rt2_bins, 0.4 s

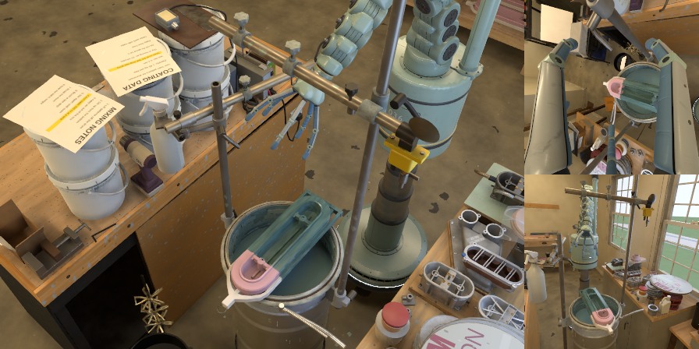R 589 -163 413, 58 -24 -78, -49 66 -57, 182, tips 0 -100 191, 95 -31 191, 59 81 192, -59 81 192, -95 -31 192. Camera 1443 519 1525, -49 -42 -76, -64 77 -2

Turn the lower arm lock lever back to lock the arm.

0 146 148 122 124 110 181 0 128 128 128 128 128 128 128 128 128 128 128 128 128 128 128
